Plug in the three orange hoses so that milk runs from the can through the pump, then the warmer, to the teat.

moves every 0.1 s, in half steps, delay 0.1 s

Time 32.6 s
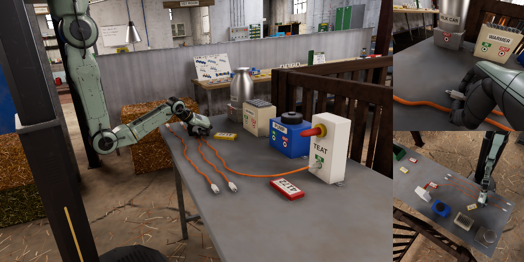C520 R494621566490591540597500523016t523532628i523581631m507553590r487548580e399589489

R500504500
hold
Rt498501501
hold
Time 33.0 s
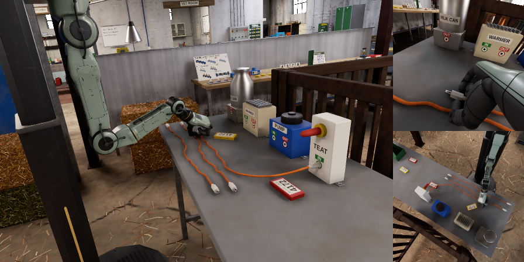C520 R494621566491591540597500523016t523532629i523581631m507553590r487548580e399589489

hold
Rt499504500i500496500
Rt500505500i501495500
Rt500502500i501495500
Rt500499500i501495500
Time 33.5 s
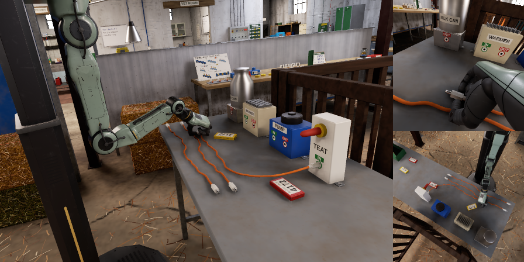C520 R494621566491591540597500522012t523533629i524576631m507553590r487548580e399589489

Rt499499499i500495500
Ri500495500
Ri500495500
Ri501495500
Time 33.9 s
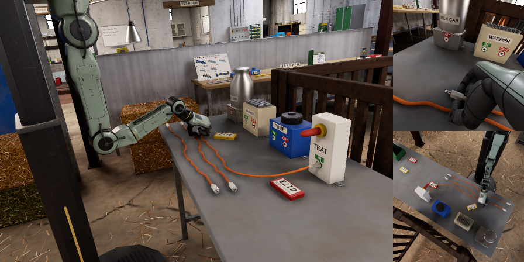C520 R494621566491591540597500523010t523532628i524571631m508553590r487548580e399589489

Ri501495500
Ri500495500
Ri500495500
Rt499502500i500498498m500500499r500500499
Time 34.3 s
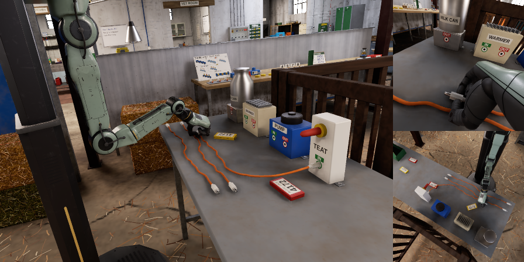C520 R494621566491591540597500522008t523532628i525566632m508553590r487548580e399589489

Rt500507499i501495496m500500497r500500497
Rt500510498i502492495m500500496r500500496
Rt500509497i502491495m500500496r500500496
Rt500509496i502490495m500500496r500500496
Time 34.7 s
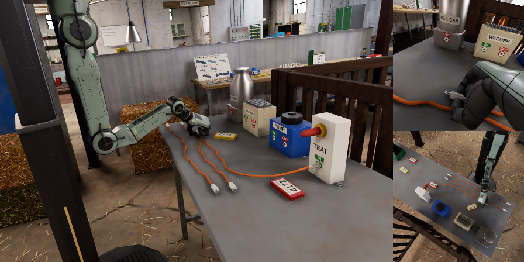C520 R494621566491591540597500522005t524536629i525566631m508553586r487548576e399589489

Ri502489495m500500496r500500497
Rm500500496r500500497
Ri501488494m500500496r500501497
hold
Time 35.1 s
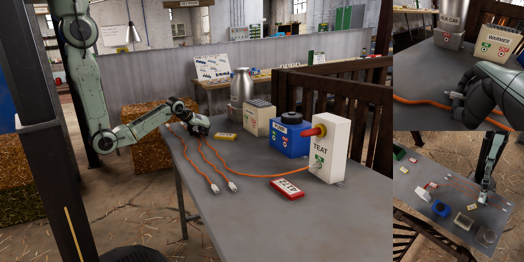C520 R494621566491591540597500522004t524537629i526567632m508553581r487548572e399589489

R504502500t500509497m501500497r500501497
R512494503m501500497r500501497
R526492504
R540496509t500509496i503487493m500501498r500502499
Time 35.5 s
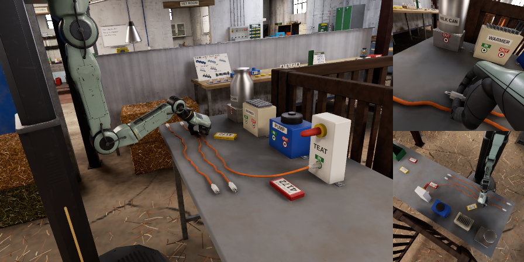C520 R497620567491591539597500522004t523537629i524567632m509553577r487550568e401589491

R540500509
R526506504
R511506502500500500500
hold
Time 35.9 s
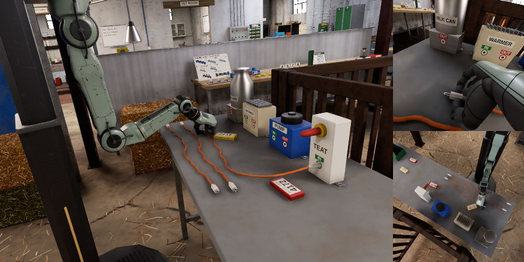C520 R503621568491591540597500523005t523537629i528566632m508554576r487551568e406588493

hold
Rt500507497i498490495r500500499
Rt500502499i499497499r500500499
Rt500499500i501500500r500500501
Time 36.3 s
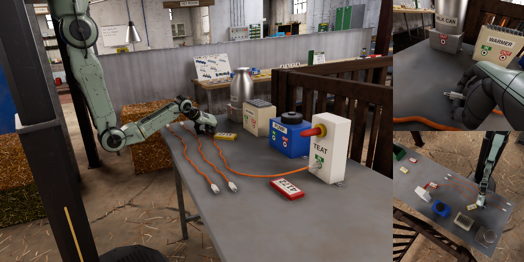C520 R503620568491591540597500523005t523537629i526567633m508554576r487551567e406588493

Ri502500500r500500501
Rt500499500i501500499
Rt500499500i501501499
Rt500497499i501503499
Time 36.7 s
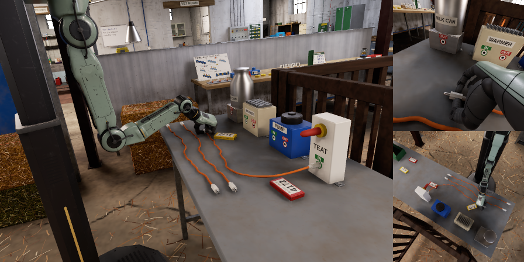C520 R503621568491591539597500523007t523535630i528568632m508554576r487551568e406588493

Rt500493501i500508499m500499504r500499503
Rt500492500i498512499m500499507r500499506
Rt499497499i496509499m500500507r500499506
Rt499501499i497504499m499500507r500499506
